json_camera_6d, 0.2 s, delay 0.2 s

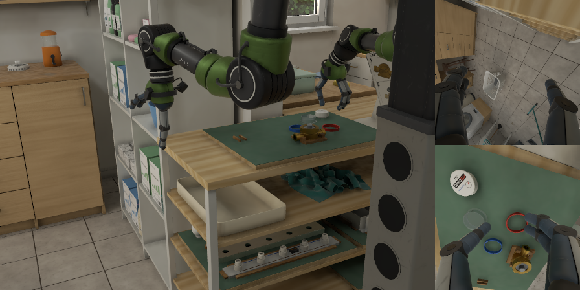R 395 -143 1576, 3 94 34, 70 22 -68, 57, tips 0 -37 146, 12 37 146, -12 36 146. L -182 -58 1221, -34 64 69, 54 73 -42, 126, tips 0 75 145, 12 -74 147, -12 -74 147. Base. Camera 1360, -3 -94 -34
{"right": {"position": [0.395, -0.143, 1.576], "rotation": [0.714, -0.258, 0.651, 0.700, 0.222, -0.679], "gripper": 0.057, "thumb": [0.000, -0.037, 0.146], "index": [0.012, 0.037, 0.146], "middle": [-0.012, 0.036, 0.146]}, "left": {"position": [-0.182, -0.058, 1.221], "rotation": [0.771, -0.225, 0.596, 0.536, 0.734, -0.417], "gripper": 0.126, "thumb": [0.000, 0.075, 0.145], "index": [0.012, -0.074, 0.147], "middle": [-0.012, -0.074, 0.147]}, "base": [0.000, 0.000, 0.000]}

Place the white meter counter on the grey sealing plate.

{"right": {"position": [0.400, -0.141, 1.585], "rotation": [0.715, -0.249, 0.654, 0.699, 0.220, -0.681], "gripper": 0.057, "thumb": [0.000, -0.037, 0.145], "index": [0.012, 0.037, 0.146], "middle": [-0.012, 0.037, 0.146]}, "left": {"position": [-0.177, -0.061, 1.228], "rotation": [0.772, -0.216, 0.598, 0.533, 0.733, -0.423], "gripper": 0.126, "thumb": [0.000, 0.075, 0.145], "index": [0.012, -0.074, 0.147], "middle": [-0.012, -0.074, 0.147]}, "base": [0.060, -0.074, 0.080]}
